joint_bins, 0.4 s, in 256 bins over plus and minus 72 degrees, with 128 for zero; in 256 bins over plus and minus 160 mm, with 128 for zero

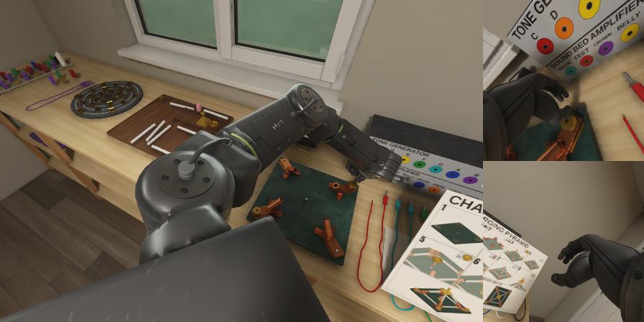R joints 85 92 -82 126 61 -18 32, 512 -289 371, 58 27 -76, 69 32 64, 28, tips 13 19 105, 20 59 105, 5 60 105, -8 34 55, -18 33 50. L joints 81 37 -116 68 52 -63 108, 622 339 46, 0 1 -100, -58 -81 -1, 17, tips 13 -33 101, 20 -62 106, 6 -63 105, -8 -34 55, -18 -33 50. Torso joints 748. Base. Head 68 48. Camera 84 73 636, 25 62 -74, 93 -37 0

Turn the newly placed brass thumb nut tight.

128 128 128 128 128 128 128 89 128 128 128 128 128 128 128 128 128 128 128 128 128 128 128 129 131 128 134 126 126 131 123 129 138 129 128 128 128 128 128 128 128 128 128 128 128 128 128 128 128 128 128 128
